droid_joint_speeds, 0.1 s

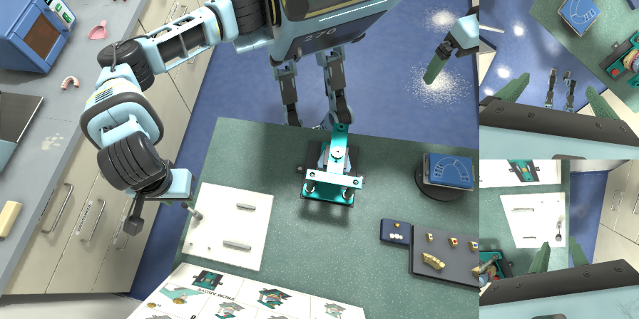R joints 144 67 -97 80 97 -107 30, 505 -511 160, 1 0 -100, -29 -96 -1, 37. L joints 146 31 -84 106 -62 102 -101, 420 112 214, 0 0 -100, 0 -100 0, 110. Torso joints 378. Base. Camera 725 -340 733, -43 -4 -90, 24 96 -15

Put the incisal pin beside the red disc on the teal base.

[-0.04, 0.01, -0.01, 0.01, -0.01, 0.05, 0.00, 0.67, 0.00, 0.00, 0.00, 0.00, 0.00, 0.00, 0.00, 0.00, 0.000, 0.000, 0.000, 0.00]
